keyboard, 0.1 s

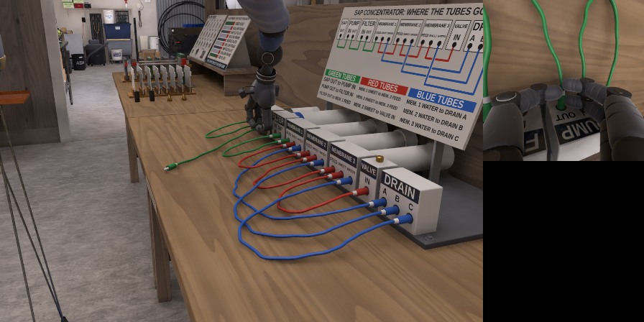R 53 352 1363, -11 94 33, -33 -35 88, 0, tips 0 -13 159, 15 7 159, -15 12 161. Base. Camera 391, 0 32 95, 100 0 0

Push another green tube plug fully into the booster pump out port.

> z21 thumb 0 -2 1 index 0 2 0 middle 0 2 0
